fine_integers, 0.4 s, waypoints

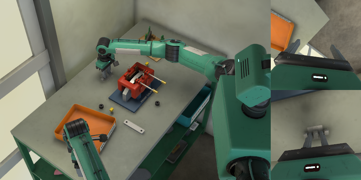R 649 -618 20, 0 -1 -100, 53 85 -1, 28. L 653 46 202, 0 0 -100, 0 100 0, 110. Base. Camera 403 741 1415, 4 -67 -74, -100 -6 0
64909,-61754,1994,-8719,-30166,177,2849,65309,4552,20180,16,-31396,-30,11000,0,0,0

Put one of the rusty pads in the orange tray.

62588,-60438,12104,-8720,-30156,154,2849,65301,4564,20189,18,-31404,-46,11000,0,2,4
